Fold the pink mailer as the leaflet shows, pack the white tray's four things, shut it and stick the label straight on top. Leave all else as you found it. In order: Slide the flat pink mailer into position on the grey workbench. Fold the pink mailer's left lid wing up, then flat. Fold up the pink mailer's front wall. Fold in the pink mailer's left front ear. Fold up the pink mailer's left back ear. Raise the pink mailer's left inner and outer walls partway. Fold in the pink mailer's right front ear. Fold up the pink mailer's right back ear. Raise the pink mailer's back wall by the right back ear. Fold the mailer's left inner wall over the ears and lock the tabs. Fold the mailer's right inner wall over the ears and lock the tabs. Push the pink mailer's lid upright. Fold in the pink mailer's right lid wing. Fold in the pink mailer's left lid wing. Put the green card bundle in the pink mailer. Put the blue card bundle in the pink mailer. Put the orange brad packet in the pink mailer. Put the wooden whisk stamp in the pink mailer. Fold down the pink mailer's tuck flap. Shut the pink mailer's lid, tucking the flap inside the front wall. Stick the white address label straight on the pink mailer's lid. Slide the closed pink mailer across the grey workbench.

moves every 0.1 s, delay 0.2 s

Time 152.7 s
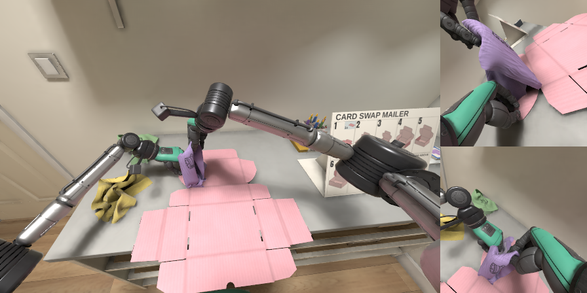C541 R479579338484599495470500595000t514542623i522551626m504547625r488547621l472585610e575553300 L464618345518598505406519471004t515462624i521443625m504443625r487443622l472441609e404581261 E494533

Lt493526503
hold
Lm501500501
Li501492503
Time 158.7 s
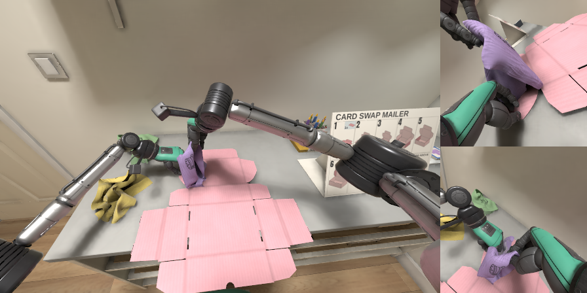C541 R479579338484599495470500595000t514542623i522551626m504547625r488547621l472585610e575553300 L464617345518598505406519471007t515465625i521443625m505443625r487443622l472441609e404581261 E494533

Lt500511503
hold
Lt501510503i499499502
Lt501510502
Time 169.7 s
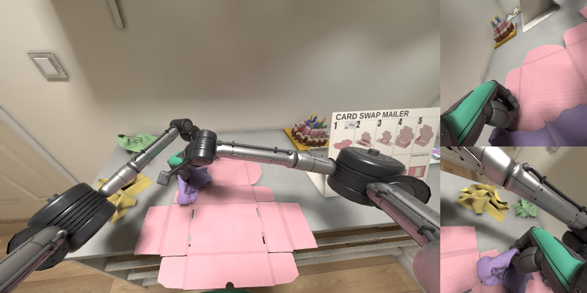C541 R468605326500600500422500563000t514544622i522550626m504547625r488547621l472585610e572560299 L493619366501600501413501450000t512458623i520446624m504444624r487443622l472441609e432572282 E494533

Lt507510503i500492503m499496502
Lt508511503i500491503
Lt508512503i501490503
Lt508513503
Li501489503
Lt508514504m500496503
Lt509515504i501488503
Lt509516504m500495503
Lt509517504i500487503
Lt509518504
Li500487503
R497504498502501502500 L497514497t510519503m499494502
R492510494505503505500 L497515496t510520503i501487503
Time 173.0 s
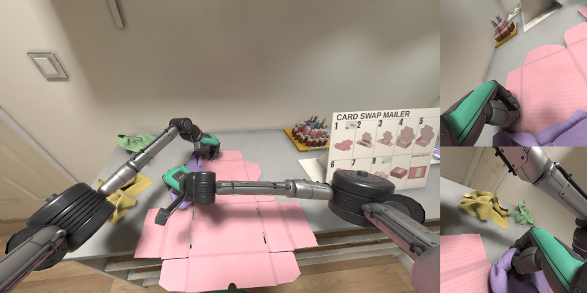C541 R461614321482597517428475565000t514544622i522550626m504547625r488547621l472585610e574571293 L492618366500600501413501450000t514460625i521447626m504448626r487448622l472445609e431572281 E494533

L496501495t506462477i498521490m501511494
L498504497t506463476i498522488m501511494
L499506498t506467478i497522488
L499508499t506468479
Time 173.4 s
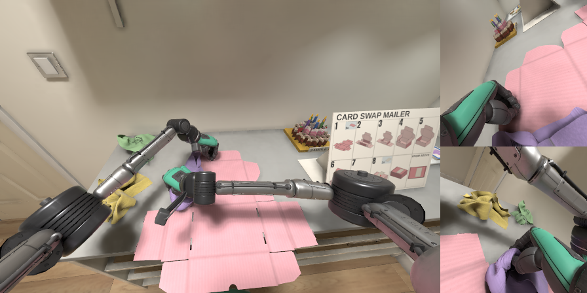C541 R461614321482597517428475565000t514544622i522550626m504547625r488547621l472585610e574571293 L491618365501600501413501450000t515451622i522448625m505450624r487449622l472447609e429574280 E494533

L499510500
L498510500i498522489
hold
hold
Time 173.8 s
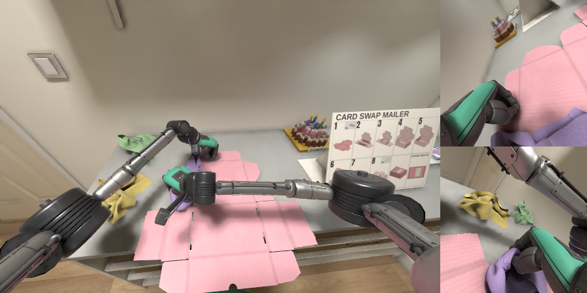C541 R461614321482597517428475565000t514544622i522550626m504547625r488547621l472585610e574571294 L491619365502600502413502450000t513451622i521449625m504451624r487449622l472447609e430574281 E494533

Lt507468479
R498500496
R496500492
R496500494
hold
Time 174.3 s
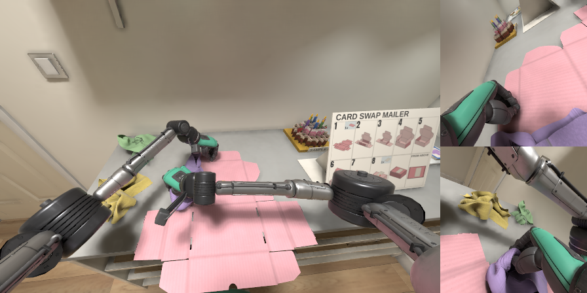C541 R461614320482597517428475565000t514544622i522550626m504547625r488547621l472585610e573571293 L491619365502600502413502450000t513451622i521449625m504451624r487449622l472447609e429574281 E494533

hold
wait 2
R499500500
R499500499
hold
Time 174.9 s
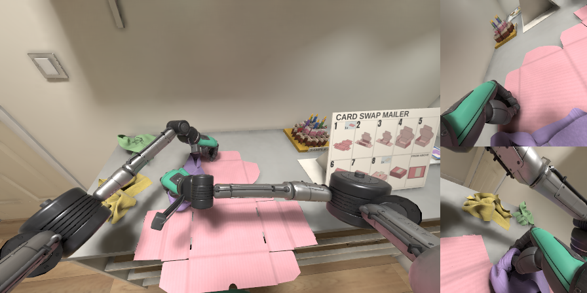C541 R460614319482597517428475565000t514544622i522550626m504547625r488547621l472585610e573572293 L491619365502600502413502450000t513451622i521449625m504451624r487449622l472447609e429574281 E494533

hold
hold
R497500496
R495500492
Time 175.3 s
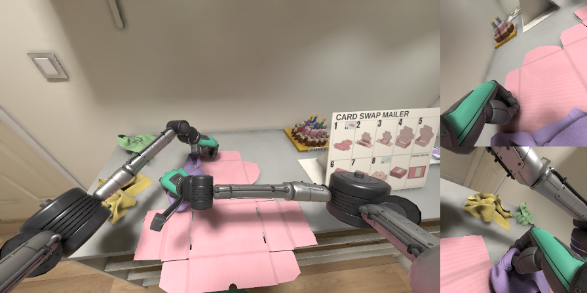C541 R460614318482597517428475565000t514544622i522550626m504547625r488547621l472585610e573572293 L491619365502600502413502450000t513451622i521449625m504451624r487449622l472447609e429574281 E494533

R496500493
hold
hold
hold
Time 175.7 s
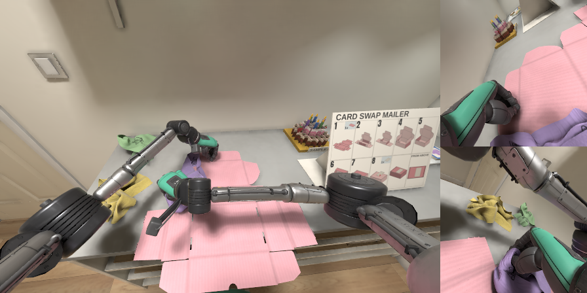C541 R459614316482597517428475565000t514544622i522550626m504547625r488547621l472585610e571573293 L491619365502600502413502450000t513451621i521449625m504451624r487449622l472447609e429574280 E494533

R497501495
R495501491
hold
hold
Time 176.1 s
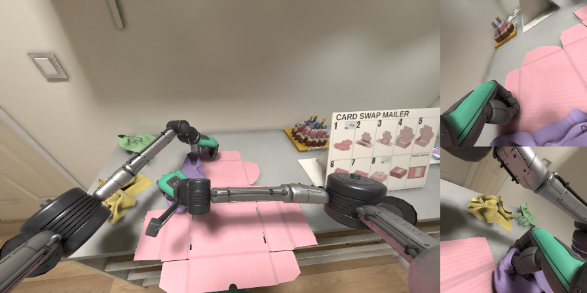C541 R458614315482597517428475565000t514544622i522550626m504547625r488547621l472585610e571573293 L491619365502600502413502450000t513451621i521449625m504451624r487449622l472447609e429574280 E494533

R499500498
hold
hold
R498501497
R497501495
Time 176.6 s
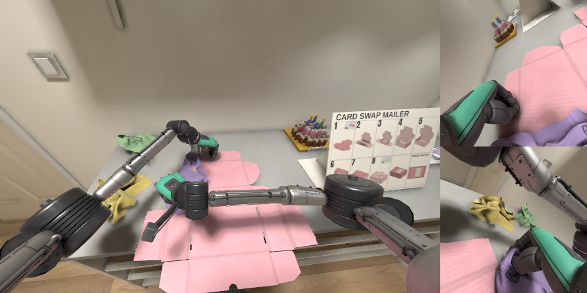C541 R458614314482597518428475565000t514544622i522550626m504547625r488547621l472585610e570573293 L491619365502600502413502450000t513451621i521450625m504451624r487449622l472447609e429574280 E494533

hold
hold
hold
R497500496
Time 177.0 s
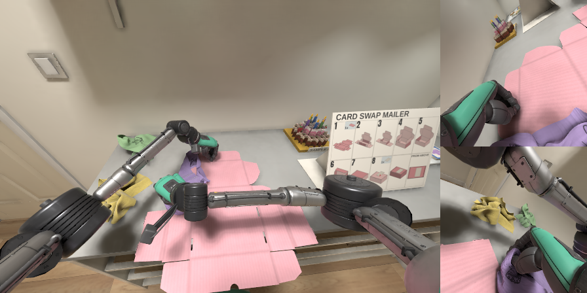C541 R457614313482597518428475565000t514544622i522550626m504547625r488547621l472585610e570574293 L491619365502600502413502450000t513451621i521450625m504450624r487449622l472447609e429574280 E494533

R497500495
R497501495
R498501497
hold
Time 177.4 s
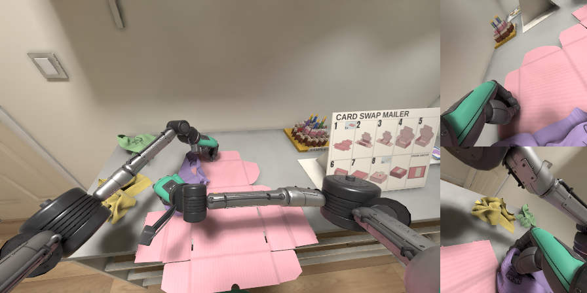C541 R457614312482597518428475565000t514544622i522550626m503547625r488547621l472585610e569574293 L491619365502600502413502450000t513451621i521451624m504451624r487449622l472447609e429574280 E494533

hold
R497500496
R497500495
R497500495
hold
